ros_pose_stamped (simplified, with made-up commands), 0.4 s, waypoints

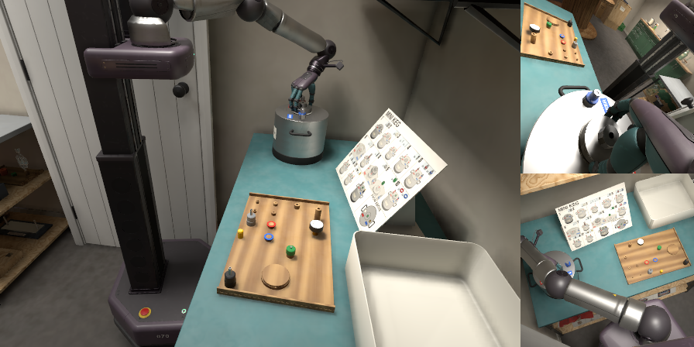R 567 202 993, 0 0 -100, -84 -54 0, 71, tips 16 4 124, 24 90 125, 7 91 125, -10 40 63, -21 39 57. Base. Camera 286 -992 1394, 9 85 -51, 100 -8 4
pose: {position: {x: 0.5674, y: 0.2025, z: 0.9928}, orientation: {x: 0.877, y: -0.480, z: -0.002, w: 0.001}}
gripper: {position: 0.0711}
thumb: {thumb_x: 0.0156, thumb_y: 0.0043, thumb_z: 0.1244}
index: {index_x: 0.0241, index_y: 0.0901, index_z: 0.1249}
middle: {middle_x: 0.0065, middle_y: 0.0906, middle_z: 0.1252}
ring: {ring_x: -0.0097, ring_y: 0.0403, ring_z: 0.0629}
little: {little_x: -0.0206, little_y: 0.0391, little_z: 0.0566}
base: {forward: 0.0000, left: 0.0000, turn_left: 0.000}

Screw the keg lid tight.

pose: {position: {x: 0.5671, y: 0.2021, z: 0.9914}, orientation: {x: 0.582, y: -0.813, z: 0.000, w: 0.001}}
gripper: {position: 0.0561}
thumb: {thumb_x: 0.0162, thumb_y: 0.0187, thumb_z: 0.1241}
index: {index_x: 0.0230, index_y: 0.0809, index_z: 0.1251}
middle: {middle_x: 0.0064, middle_y: 0.0829, middle_z: 0.1243}
ring: {ring_x: -0.0097, ring_y: 0.0403, ring_z: 0.0589}
little: {little_x: -0.0206, little_y: 0.0399, little_z: 0.0528}
base: {forward: 0.0001, left: 0.0000, turn_left: 0.000}
